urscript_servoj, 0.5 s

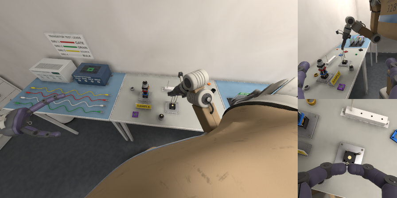R joints -6 10 5 142 5 -114 107, 316 -362 170, 37 -17 -91, -40 -92 1, 1, tips 0 -9 130, 0 8 130. L joints 58 44 -50 73 -79 58 101, 376 159 332, -23 -97 -7, -96 24 -12, 126, tips 0 75 146, 0 -74 147. Torso joints 636. Base. Camera 78 -36 646, 50 -29 -81, -50 -87 0
servoj([-0.1035, 0.1787, 0.0946, 2.4719, 0.0851, -1.9861, 1.8659]) # right
rq_move(254) # right
set_thumb([0.000, -0.009, 0.130]) # right
set_index([0.000, 0.008, 0.130]) # right
servoj([1.0121, 0.7631, -0.8755, 1.2772, -1.3820, 1.0137, 1.7547]) # left
rq_move(0) # left
set_thumb([0.000, 0.075, 0.146]) # left
set_index([0.000, -0.074, 0.147]) # left
set_torso([0.636])
set_base([0.000, 0.000, 0.0000])

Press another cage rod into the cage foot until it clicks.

servoj([-0.1333, 0.1591, 0.0374, 2.3870, 0.0616, -1.8575, 1.8917]) # right
rq_move(255) # right
set_thumb([0.000, -0.008, 0.129]) # right
set_index([0.000, 0.005, 0.129]) # right
servoj([1.0111, 0.7639, -0.8742, 1.2786, -1.3818, 1.0134, 1.7553]) # left
